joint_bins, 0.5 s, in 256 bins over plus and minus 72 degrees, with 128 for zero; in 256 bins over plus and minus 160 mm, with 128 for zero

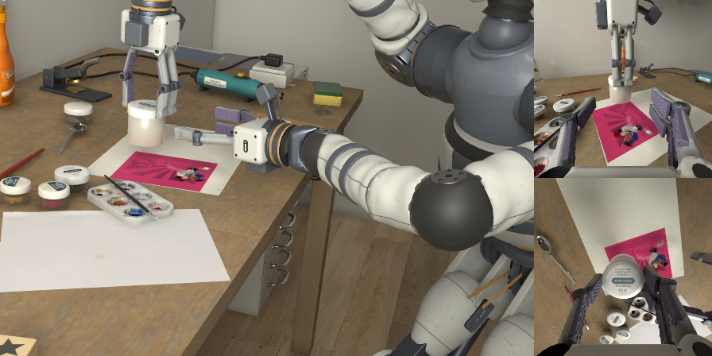R joints 160 -10 -46 83 40 -71 -80, 468 -368 110, 0 0 -100, -55 84 0, 63. L joints 104 5 83 102 -11 32 90, 414 -262 97, 39 -91 -11, -92 -40 1, 85. Torso joints 348. Camera 919 773 478, -48 -79 -37, -87 49 10

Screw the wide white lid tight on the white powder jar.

142 123 138 140 120 131 87 113 125 118 129 111 126 121 129 180 129
